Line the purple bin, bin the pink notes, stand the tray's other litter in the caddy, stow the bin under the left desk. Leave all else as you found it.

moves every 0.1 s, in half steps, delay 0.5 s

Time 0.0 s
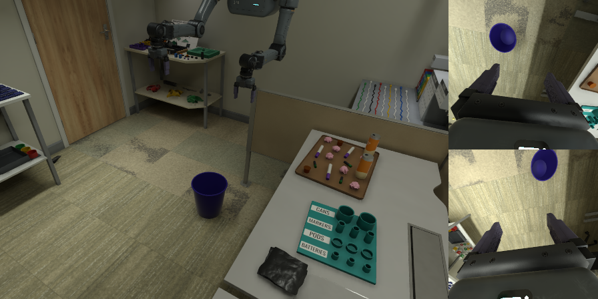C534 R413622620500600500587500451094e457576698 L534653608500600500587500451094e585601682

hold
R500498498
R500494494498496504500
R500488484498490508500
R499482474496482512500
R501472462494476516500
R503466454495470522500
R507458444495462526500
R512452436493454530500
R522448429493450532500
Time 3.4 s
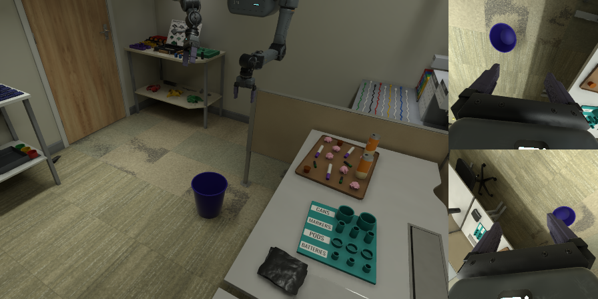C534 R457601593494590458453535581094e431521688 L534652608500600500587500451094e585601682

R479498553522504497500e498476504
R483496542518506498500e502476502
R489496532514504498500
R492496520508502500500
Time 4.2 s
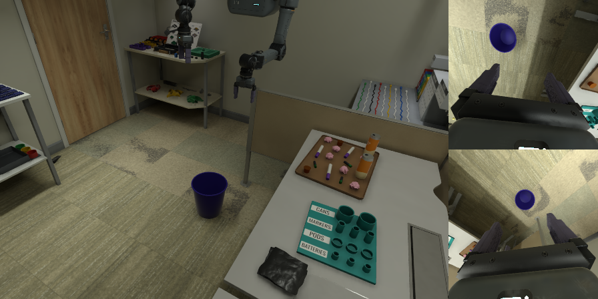C534 R448604622500600497457503590094e430507690 L534653608500600500587500451094e585602682

hold
L500498498
L494492490496504500500
L483480478490510502500
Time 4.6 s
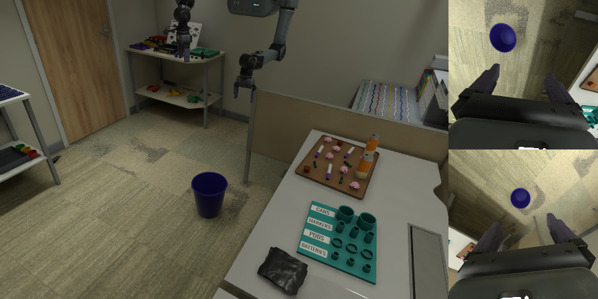C534 R447604624500600500457500590094e430507690 L534653608500600500587500451094e585601682

L473466463484518504500
L463450451478526505500
L453432439470532503500
L444416433464538503500
L436404432460546501500
L426392436454552499500
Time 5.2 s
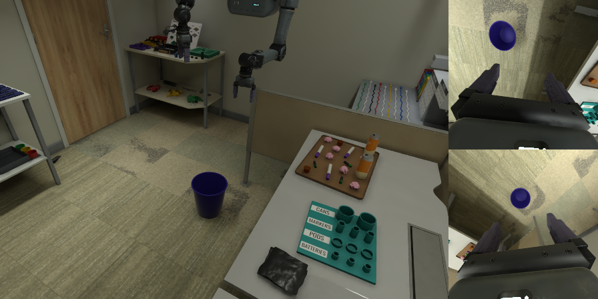C534 R447604624500600500457500590094e430507690 L531650605499600495585498447094e585601679

L421380442450556497500e522472425
L421372454446562493500e524466425
L419372468442566487500e526458419
L422374482438568483500e528450415
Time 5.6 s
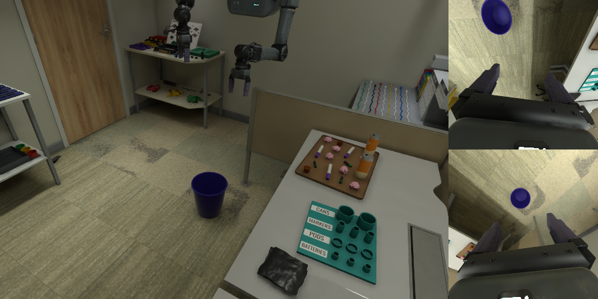C534 R447604624500600500457500590094e430507690 L520634591492596473568485428094e587598666

L428382498437568477500e532442417
L438394511437568471500e534436419
L449410523435566468500e540430423
L461428531435564466500e546424431
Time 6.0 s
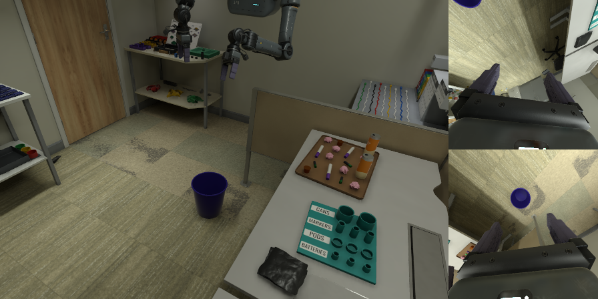C534 R447604624500600500457500590094e430507690 L503607580477580444531452418094e591591649

L477450537437562462500e551418439
L493468536441558457500e553416447
L509484534443554457500e557416457
L523498529447550457500e559414467
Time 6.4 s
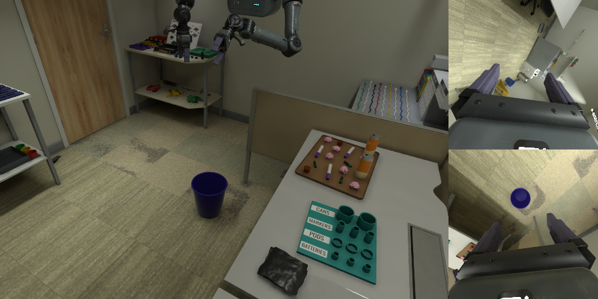C534 R447604624500600500457500590094e430507690 L488582580456555429481417448094e599576631

L537510525451544457500e562420479
L547516521455540459500e562424489
L554520519459538463500e564428496
L562520515465534465500e562434505
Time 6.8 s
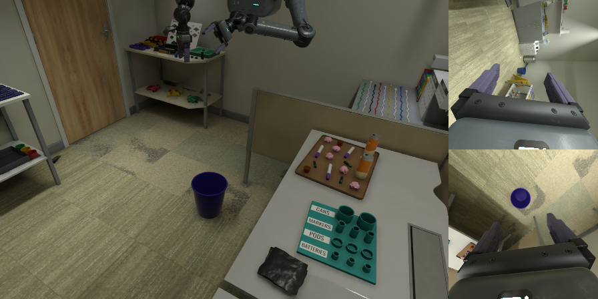C534 R447604624500600500457500590094e430507690 L484572588438537431443418507094e610558619

L564520512469528469500e560442511
L560518513473524473500e554450515
L558516513477522477500e552456519
L554514513482520480500e549460521
